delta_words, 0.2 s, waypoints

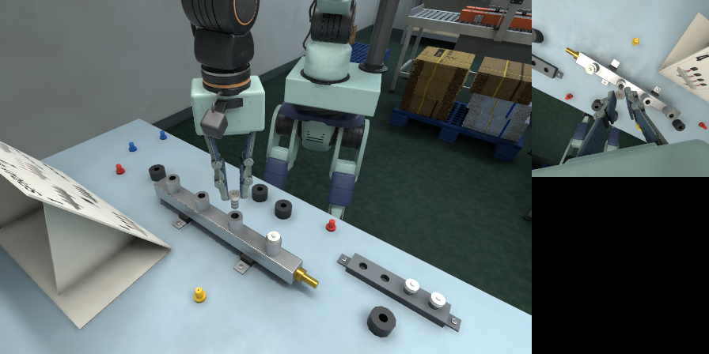R -46 335 383, 1 100 0, -99 1 -17, 21. Base. Camera 496, 2 63 77, 100 -3 0

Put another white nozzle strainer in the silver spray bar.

R left 2 down 8 tipaway 0 close 21 B500500500
